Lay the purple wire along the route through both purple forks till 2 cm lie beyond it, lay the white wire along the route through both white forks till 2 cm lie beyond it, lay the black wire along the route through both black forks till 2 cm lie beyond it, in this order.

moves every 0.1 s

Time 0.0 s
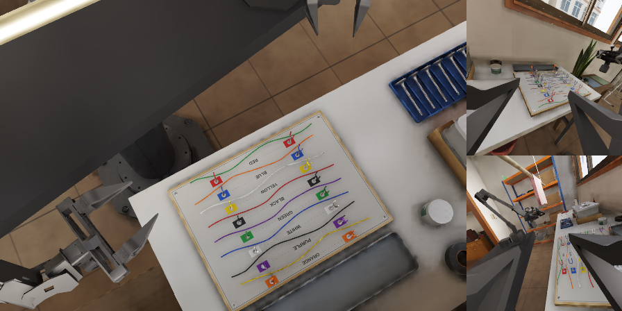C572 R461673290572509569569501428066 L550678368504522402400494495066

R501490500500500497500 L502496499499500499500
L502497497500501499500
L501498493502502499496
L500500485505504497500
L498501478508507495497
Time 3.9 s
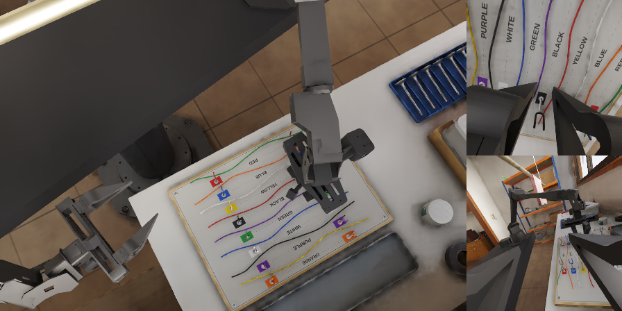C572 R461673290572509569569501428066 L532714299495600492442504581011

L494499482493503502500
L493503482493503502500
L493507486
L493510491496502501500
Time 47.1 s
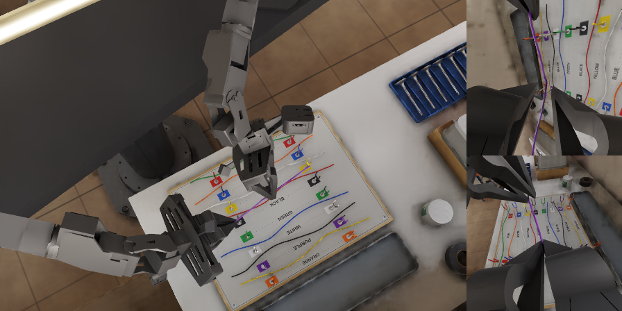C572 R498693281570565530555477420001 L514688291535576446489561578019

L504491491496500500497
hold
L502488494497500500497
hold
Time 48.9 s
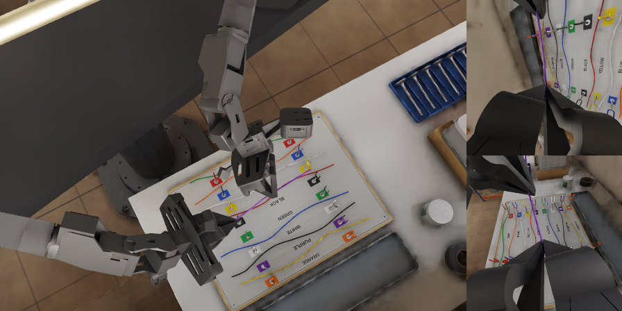C572 R498693281570565530555477420001 L514684290539576448495558581000

L495470489501501491500
L494469488502501491500
L493471488501501492500
L493474490500500494500
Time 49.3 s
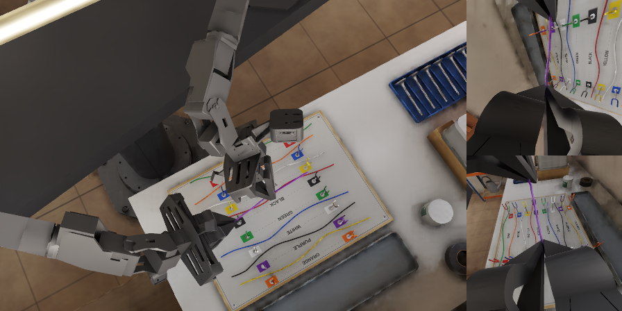C572 R498693281570565530555477420001 L513679287546575451501554584000

L495479492
hold
L498485495497501499500
hold
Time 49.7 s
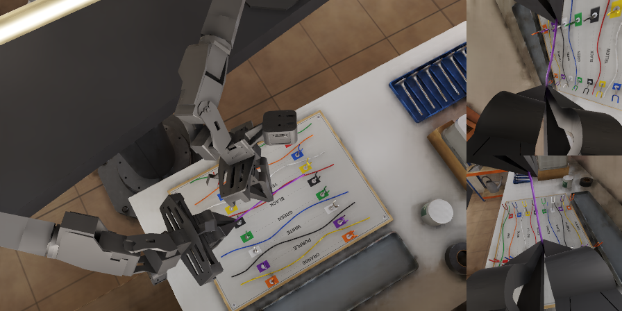C572 R498693281570565530555477420001 L512677286548574453502553585000

R503477498499500495523
hold
hold
hold
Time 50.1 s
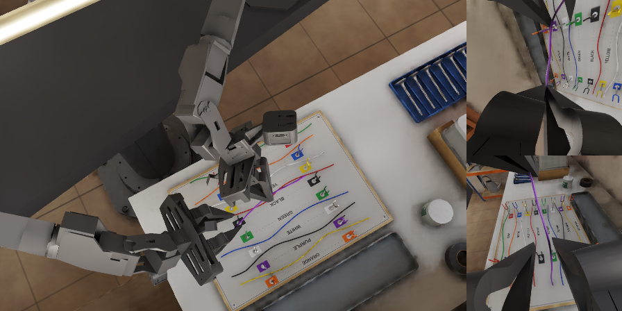C572 R499693281570565530556477420024 L512677286548574453502553585000

hold
hold
hold
hold
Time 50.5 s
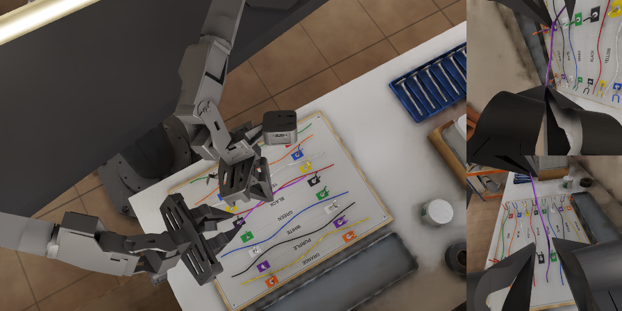C572 R499693281570565530556477420024 L512677286548574453502553585000

hold
hold
hold
hold
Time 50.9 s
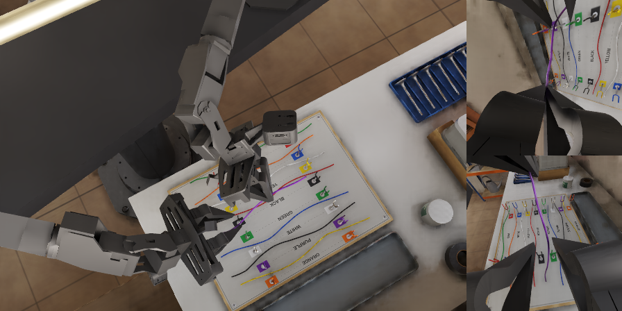C572 R499693281570565530556477420024 L512677286548574453502553585000

hold
hold
hold
hold
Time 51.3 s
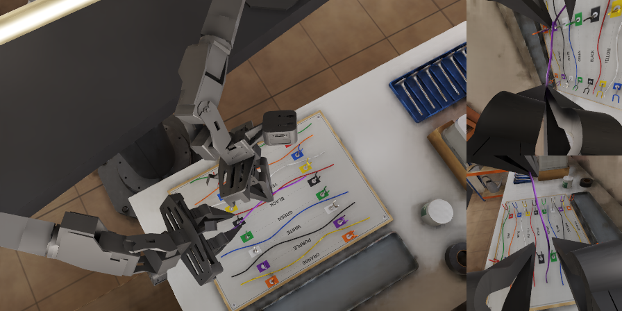C572 R499693281570565530556477420024 L512677286548574453502553585000

R497475496500501494503 L502484498495500503500
R490473494501501493511 L505482498493499506500
R482467490503501491500 L510483498491498511500
R477462486505502489509 L516480498489497515500
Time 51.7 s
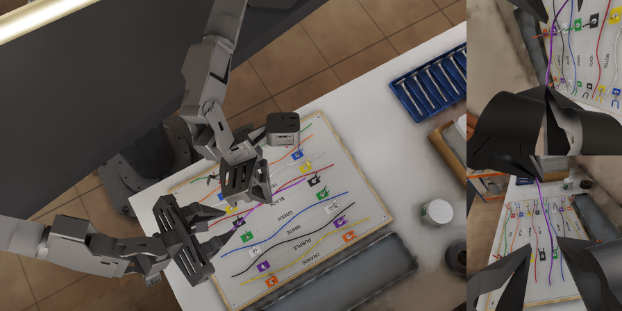C572 R495691281572562532556476420043 L512678285544575451499555583000

R472461484508505487500 L520479497487497518500
R468462484512508485510 L522479496486497520500
R463464487515510484500 L523480496486498521500
R461466490518511483509 L524481496486499521500
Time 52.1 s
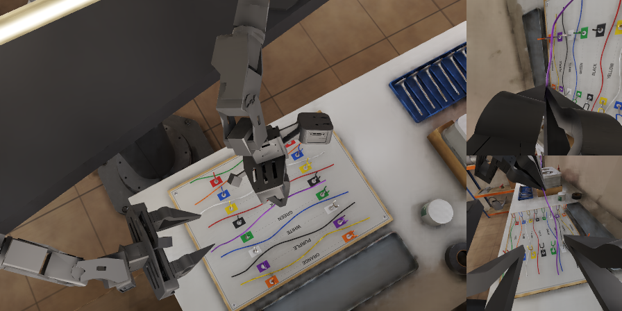C572 R484686277580549533548479415062 L518679284529577444484562577000

R461468490519512483500 L528483495486500520500
R464470489518513484503 L531486494487499519500
R471473488515511486500 L535494493488498519500
R479476489511509489500 L536501492490497519500
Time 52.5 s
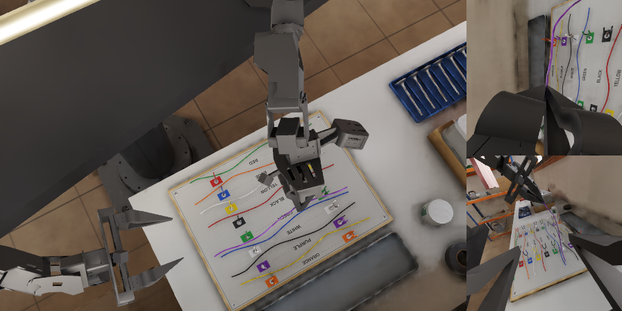C572 R473682274589532531536489407066 L527681283513576437471564571000

R488479492 L537501492490497520500
R494481495503503494500 L538500491489497520500
L539498489489496520500
L540494487488496519500
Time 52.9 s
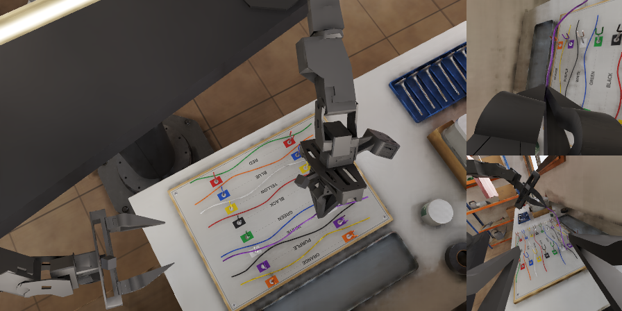C572 R471681273591529529532493406066 L538684280499571430457563565000

L536493488489496518500
L531491489490497517500
L524488490491497513500
L517487492493498510500
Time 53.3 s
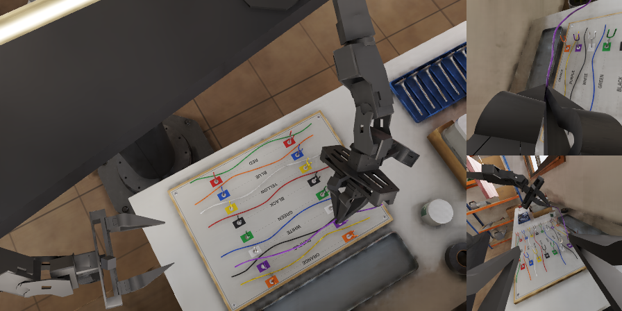C572 R471681273591528529532493406066 L548686279489566425445559559000

L511486493
hold
hold
hold
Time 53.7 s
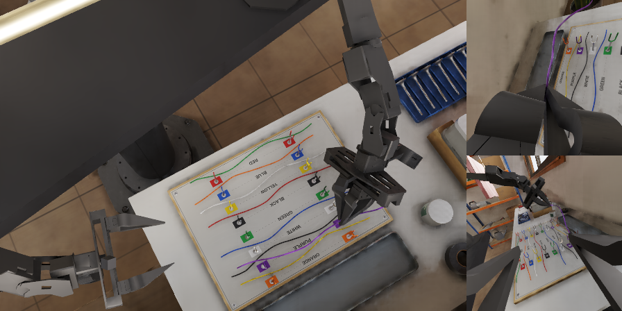C572 R471681273591528529532493406066 L549686278487564424442557558000

hold
hold
hold
hold
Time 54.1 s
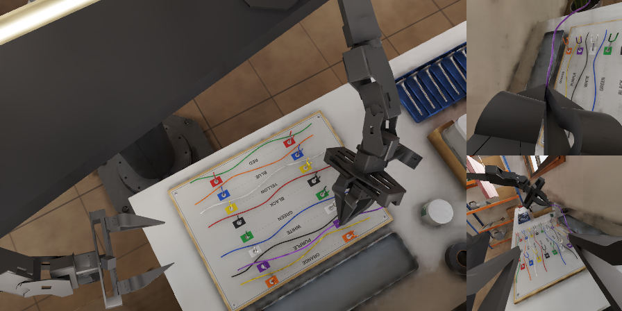C572 R471681273591528529532493406066 L549686278487564424442557558000

hold
hold
hold
hold
